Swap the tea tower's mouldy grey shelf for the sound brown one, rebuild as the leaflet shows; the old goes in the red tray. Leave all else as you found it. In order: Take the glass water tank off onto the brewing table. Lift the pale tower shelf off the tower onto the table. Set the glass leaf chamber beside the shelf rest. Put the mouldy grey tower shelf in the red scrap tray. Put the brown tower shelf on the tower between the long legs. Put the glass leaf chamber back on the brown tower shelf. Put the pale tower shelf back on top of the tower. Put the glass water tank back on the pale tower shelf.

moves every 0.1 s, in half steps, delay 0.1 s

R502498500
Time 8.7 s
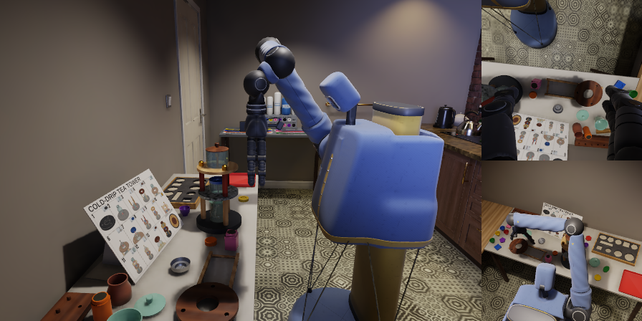C516 R516574471500600500498500400152t500408677i515590678m485590678e537478583

R502496500
R502490500e498494500
R502482500e498484500
R504474500e496476500
R504468500e496472500
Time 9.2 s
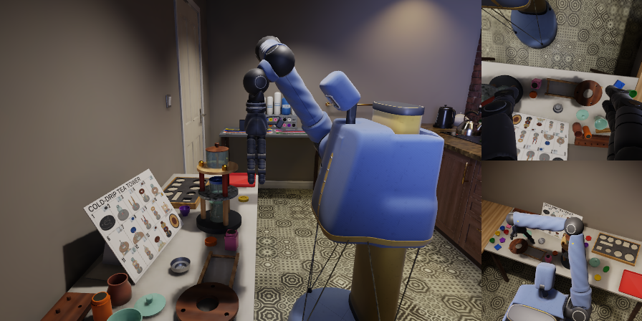C516 R516572471501600500497500400152t500408677i515590678m485590678e537475583

R502460500e498466500
R502454500e502460498
R502446500e504456498
R502450498e502458498
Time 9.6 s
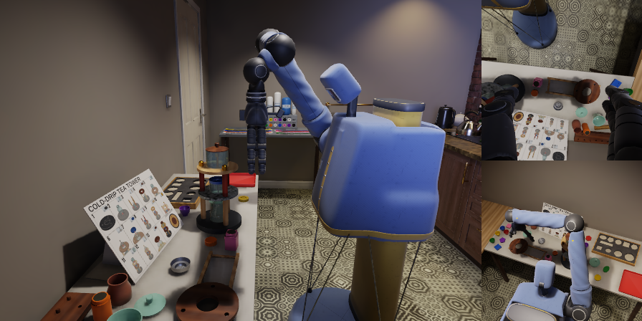C516 R516563471501600500498500400152t500408677i515590678m485590678e538466583

R502456498e498460498
R502460500e496462500
R502458500e496462500
R502458500e498460500
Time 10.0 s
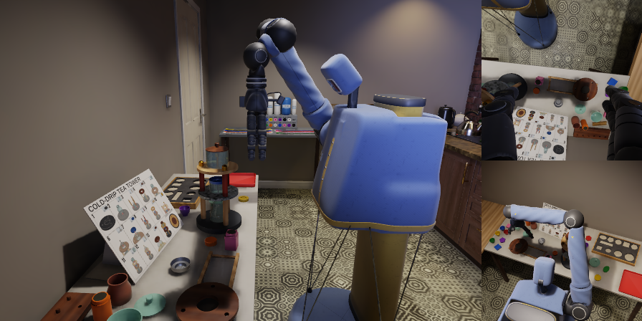C516 R516553471501600500498500400152t500408677i515590678m485590678e538457583

R504456500e498460500
R504458500e498462500
R502460500e496464500
R502462500e496462500
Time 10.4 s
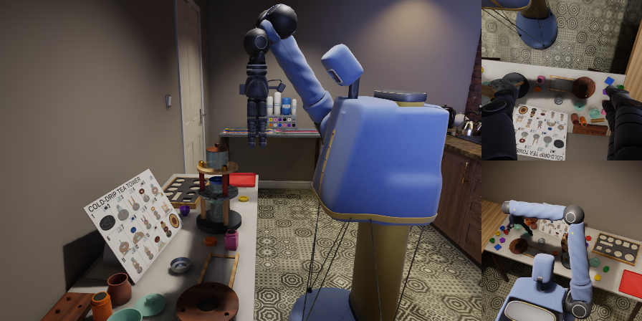C516 R517545471501600500498500400152t500408677i515590678m485590678e538448583

R502456500e498460500
R502456500e498460498
R502458498e498462498
R504460498e496462498
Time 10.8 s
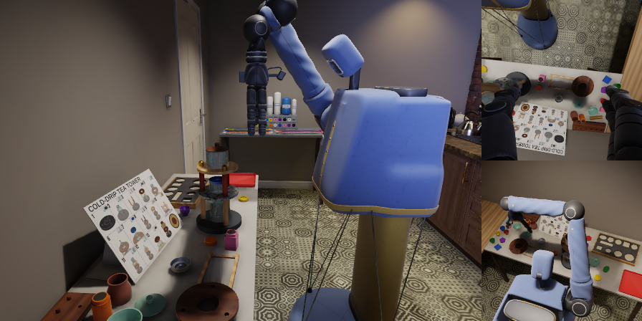C516 R516536471501600500498500400152t500408677i515590678m485590678e538439583

R504456500e498460500
R502456500e498460500
R502456500e498460500
R502458500e496460500
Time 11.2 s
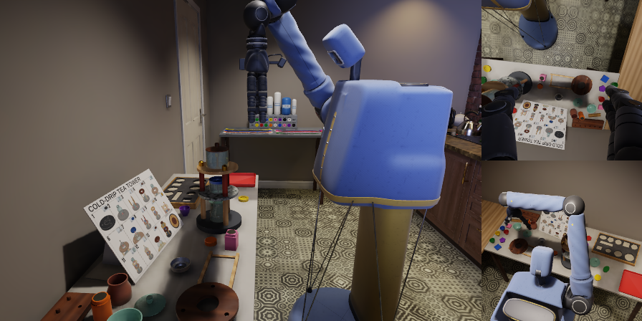C516 R516527471501600500498500400152t500408677i515590678m485590678e538430583

R502456500e498458500
R502456500e498460500
R504454500e498460500
R504456500e498460500
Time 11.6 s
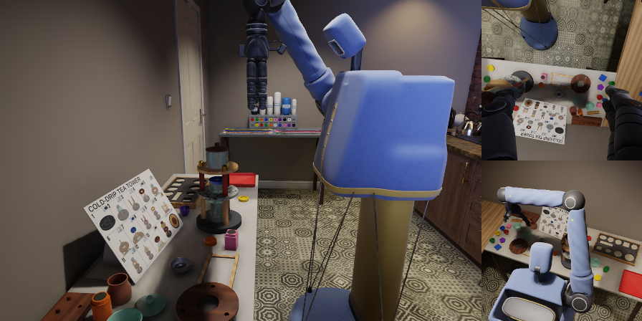C516 R516518471501600500498500400152t500408677i515590678m485590678e538421583

R502458500e498460500
R502458500e498462498
R504460498e496462498
R504458498e496460500
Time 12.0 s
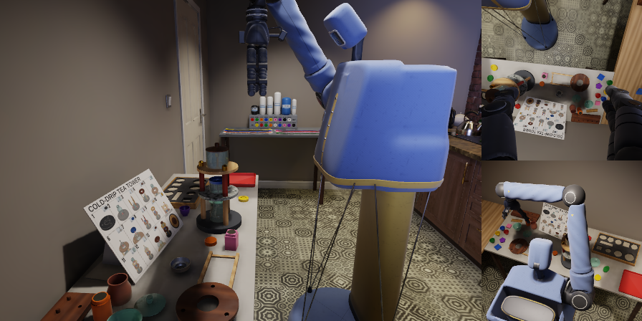C516 R516509471501600500497500400152t500408677i515590678m485590678e538412583

R502454500e498458500
R502454500e498460500
R504460500e496462500
R504464500e494464500
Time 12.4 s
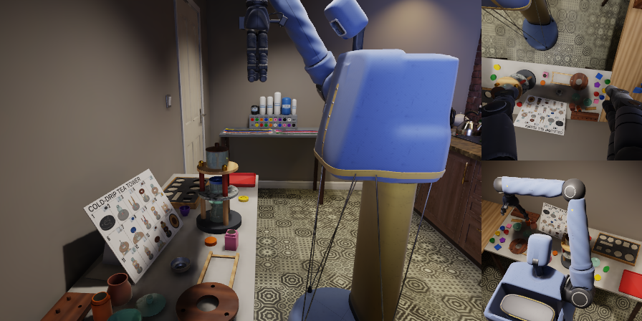C516 R516500471501600500498500400152t500408677i515590678m485590678e538403583

R502470500e492468499
R502480500e494478500
R502488500e496490500
hold
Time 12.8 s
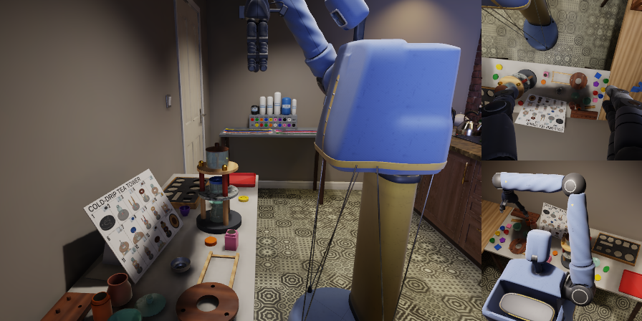C516 R516495471501600500498500400152t500408677i515590678m485590678e537398583

hold
hold
hold
B500502500
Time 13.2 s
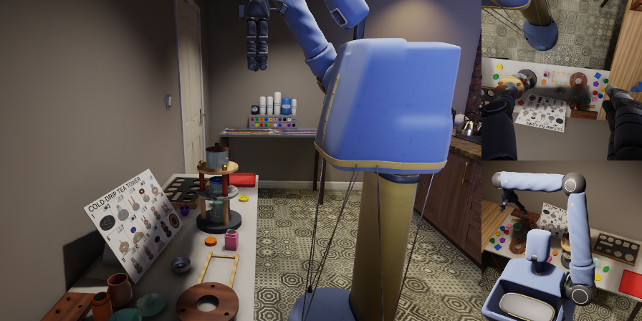C516 R516494471501600500498500400152t500408677i515590678m485590678e537398583

B499510500
B497522500
B495534500
B493544500
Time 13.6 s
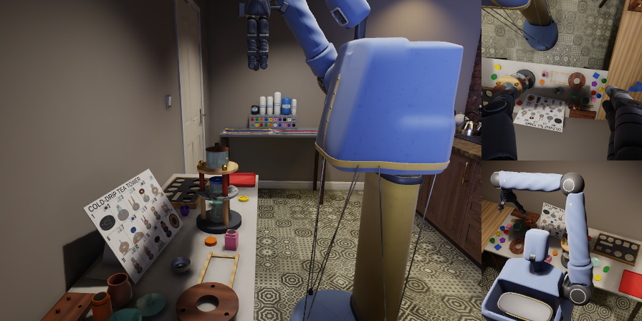C516 R517494464501600499498499400152t500408677i515590678m485590678e538398573

B492552500
B492557499
B492558499
B492557500
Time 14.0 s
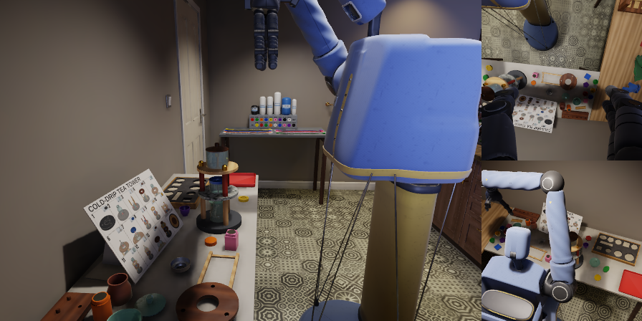C516 R520495438500600500497500400152t500408677i515590678m485590678e541398551

B493552500
B494545500
B495535500
B497522500
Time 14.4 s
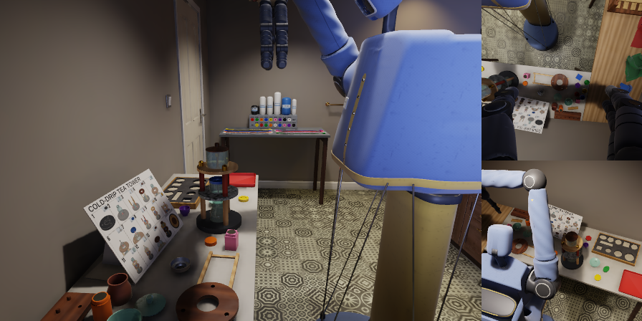C516 R522495418501600500497500400152t500408677i515590678m485590678e543398531

B499509500
hold
hold
hold
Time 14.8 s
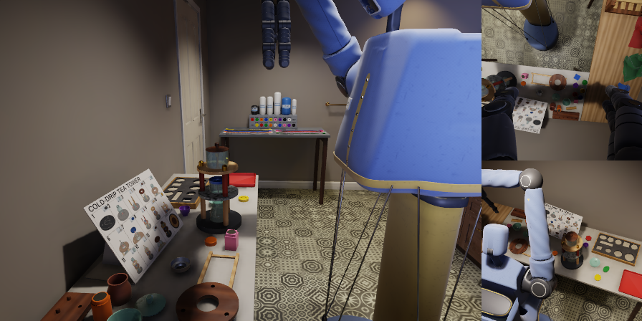C516 R522494418501600499497499400152t500408677i515590678m485590678e543398530

hold
R500506506500498500500t500504500i500496500m500496500
R494512528500496500500t500512500i500488500m500488500
R484524559500494500500
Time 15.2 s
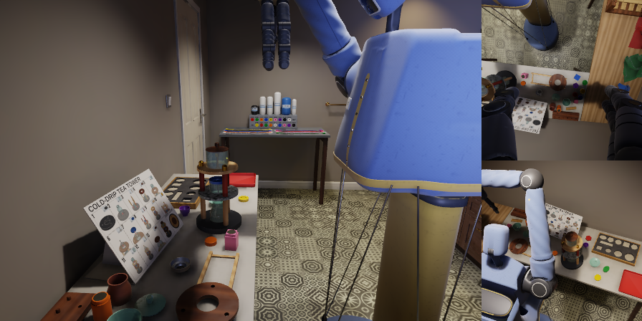C516 R522496419501600500499500400149t500413677i515585679m485585679e541398532

R477534583500492500500t500510499i500490499m500490499
R474540595500488500500t500508499i500490499m500490499e465510586
R474544597500488500500t500507500i500496500m500496500e470510588
R476546597500488500500t500506500i500495500m500495500e470514588
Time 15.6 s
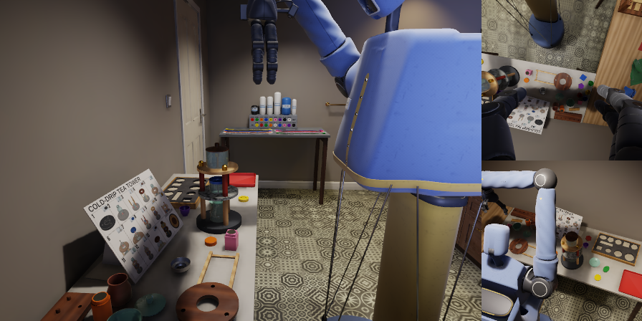C516 R515505439501600499506499400124t500426676i515572678m485572678e534401549

R476546595502488500500t500503502i500492501m500492501e473518586
R472544594502488500500t500498500i500497500m500497500e477518583
R472546594502488500500t500501500e481518583
R472546594502488500500t500513501i500491501m500491501e483518581
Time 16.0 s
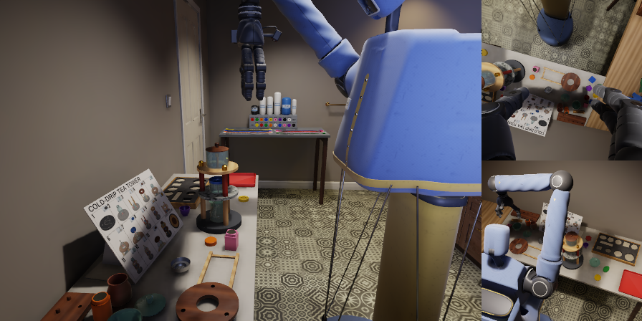C516 R509515460501600499516499401119t500427677i515568678m485568678e529404569

R474546595502488500500t500502500i500501500m500501500e487520581
R474546595502488500500t500499499e489522581
R474546595502488502500i500506499m500506499e491524580
R472544592502488502500e495524580
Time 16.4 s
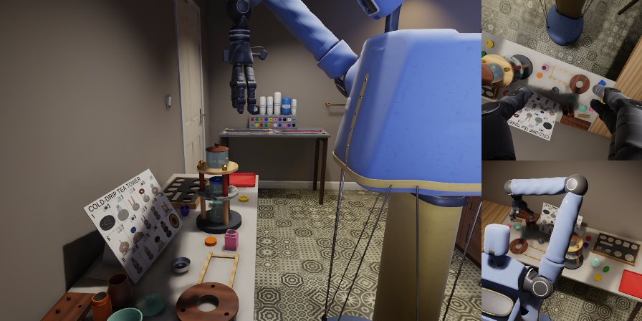C516 R503526481500600500525499403116t500430677i515568678m485568678e527409587

R472544592502488500500e497524578
R472546592502488500500e499526576
R474546593502488500500e499528576
R474546595500488500500e503530576
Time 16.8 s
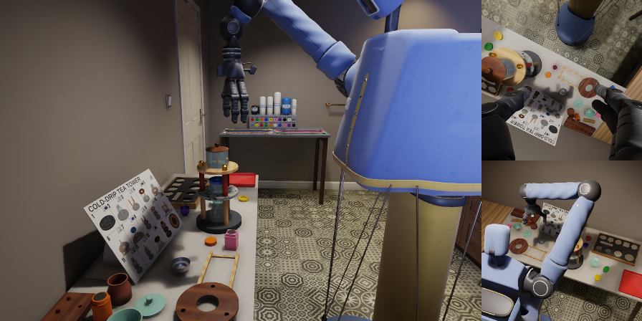C516 R496536502501600500534500406118t500429677i515570678m485570678e527415603

R474544595500488502500e507528575
R474544595502488502500e508532573
R472544592502488500500e508534569
R472546592502488500500e510534567
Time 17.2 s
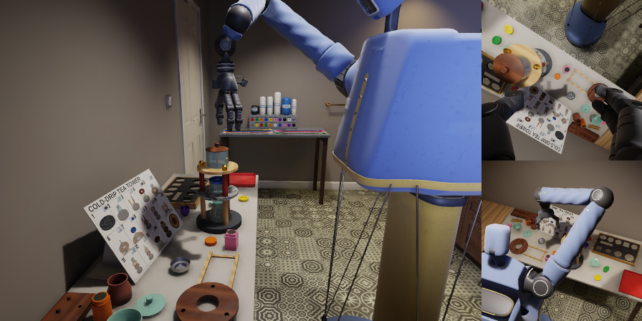C516 R490547523501600499542499409118t500429677i515570678m485570678e529421620

R472546592502488502500e512534567
R474546595502488502500e514536567
R474544595502490502500e516536565
R474542589502490502500e512542563
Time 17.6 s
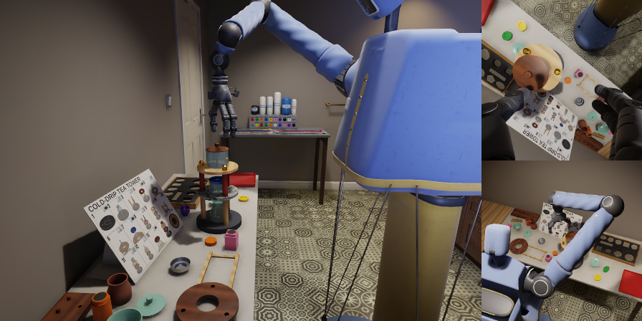C516 R483557544500600500550499413118t500429677i515570678m485570678e532428634

R475538579502490500500e502564568
R482526557502492500500e501558554
R490516533
R497504514502498502500
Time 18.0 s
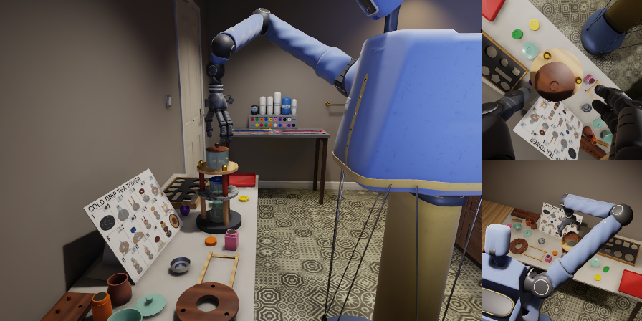C516 R479564558500600500555499416118t500429676i515570678m485570678e533438645

R502498502
hold
hold
hold
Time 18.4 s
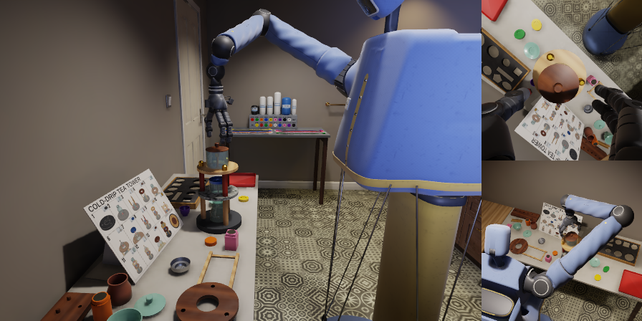C516 R479564559500600500555500417118t500429676i515570678m485570678e533438645

hold
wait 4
R504496494
hold
hold
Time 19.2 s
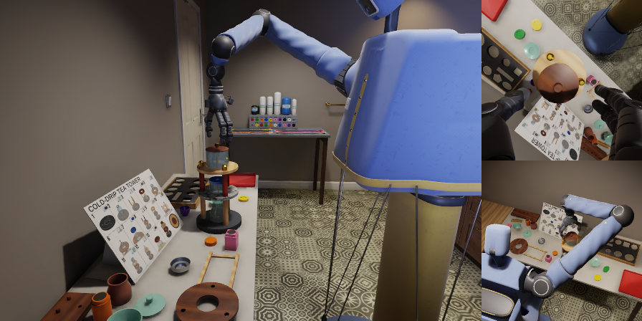C516 R479564558500600500555500417118t500429676i515570678m485570678e533438645

R502498498
R500508504
R499524510
R500544508
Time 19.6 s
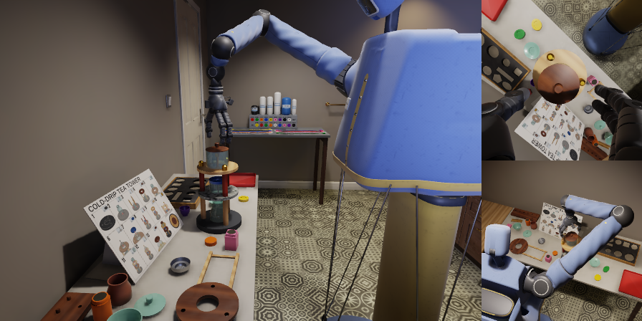C516 R479567560500600500555500417118t500429676i515570678m485570678e533440646

R500560502e478534503
R502564498e474546506
R502558498t500507500i500496500m500496500e473568518
R504544498i500495500m500495500e481562521
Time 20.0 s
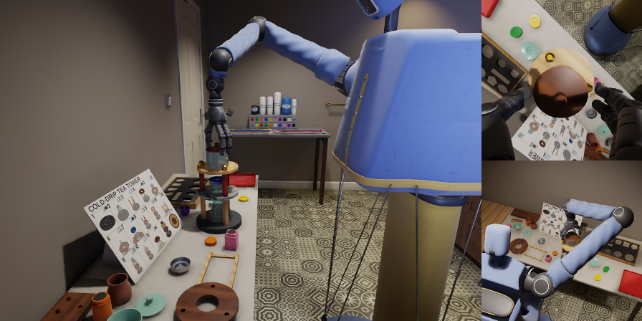C516 R478580560500600500555500417116t500431677i515569678m485569678e527450647

R504528498t500505500i500495500m500495500
R502512498t500499500i500499500m500499500
Rt500506501i500494501m500494501
Rt500498500i500498500m500498500
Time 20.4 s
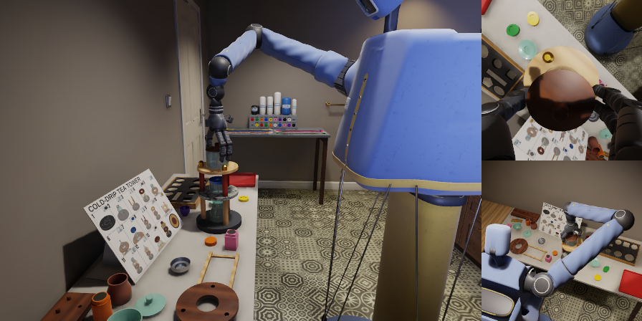C516 R479584560500600500555500417107t500435677i515565678m485564678e525454648

Rt500506500i500492500m500492500
Rt500500499i500498500m500498500
Rt500509500i500490500m500490500
Rt500501500i500497500m500497500
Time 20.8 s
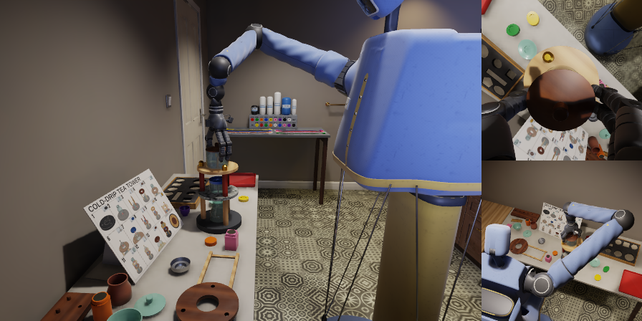C516 R479584561500600500555500417097t500439676i515558678m485558678e526454648

Rt500506501i500494500m500494500
Rt500514500i500489500m500490500
Rt500522499i500484499m500485499
Ri500484499
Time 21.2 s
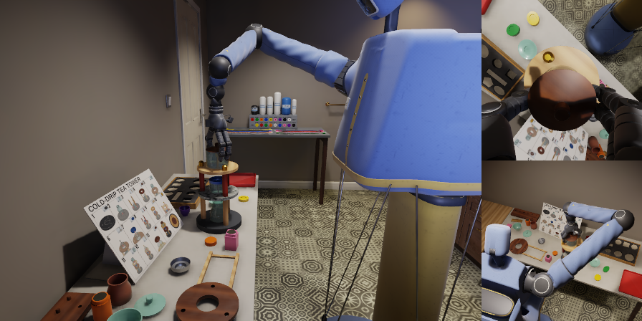C516 R479584560500600500555500417091t500442677i515556678m485554678e525454648

Rt500524497i500480498m500482498
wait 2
R504488496i500480498
R504480496
R502472498
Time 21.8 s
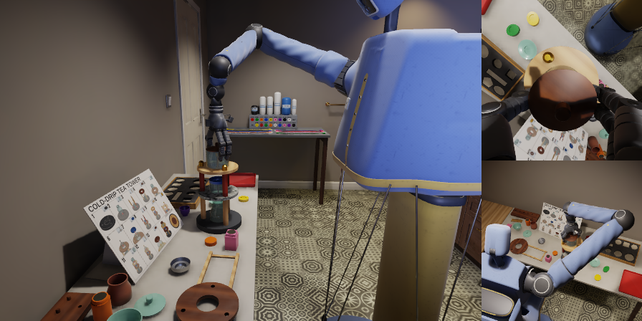C516 R479583560500600500555500417090t500442677i515555678m485554678e526453648

R502470498
R502468496
R502466496
R502458498e514480501
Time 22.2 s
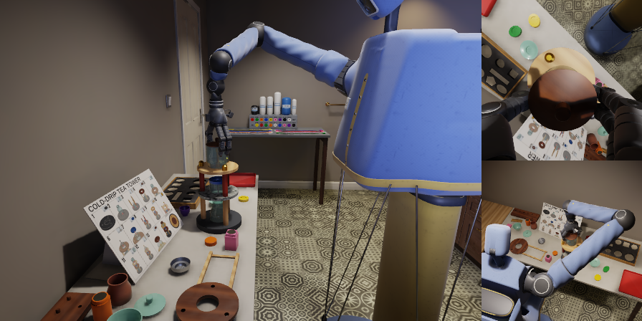C516 R479577560500600500555500417090t500442677i515555678m485554678e528451649

R502446498e518474503
R506434502e525472510
R513430513500498500500e535472518
R530444532500496498500e546482535
